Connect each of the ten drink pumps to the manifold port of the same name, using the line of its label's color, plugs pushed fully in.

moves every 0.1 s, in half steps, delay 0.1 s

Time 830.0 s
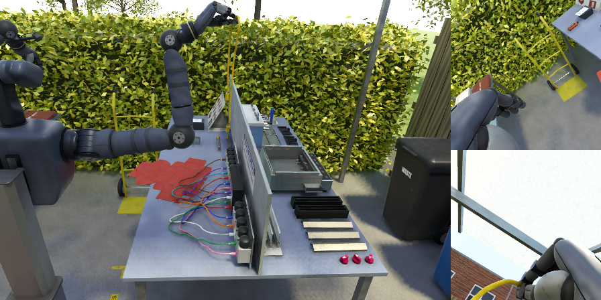C527 R509514512597517517517401501000t514544625i516553626m507545563r490543556l478542551e466606482 L284583592500600500509500400096t515512623i521394624m504394625r487393622l472396602e228574527

B503499494
hold
hold
R498500498
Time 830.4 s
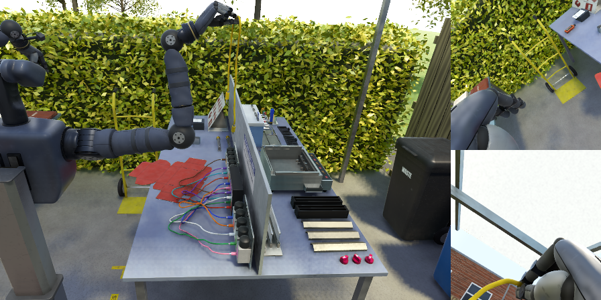C527 R510513511597517515517401501000t514544625i516553626m507545563r490543556l478542551e466606482 L285583594500600500507500400096t515512623i521394624m504394625r487393622l472396602e228575530

hold
hold
hold
hold
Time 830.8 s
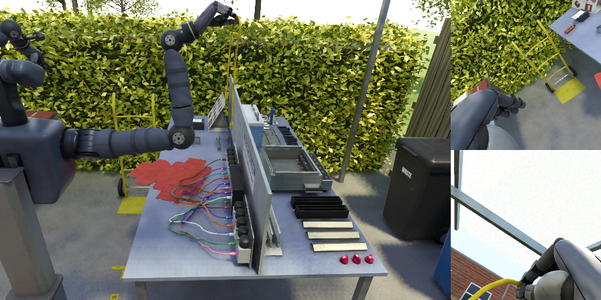C527 R510514510597517515517401501000t514544625i516553626m507545563r490543556l478542551e466606481 L286583594500600500507500400096t515512623i521394624m504394625r487393622l472396602e229575531

hold
B500500500
hold
hold
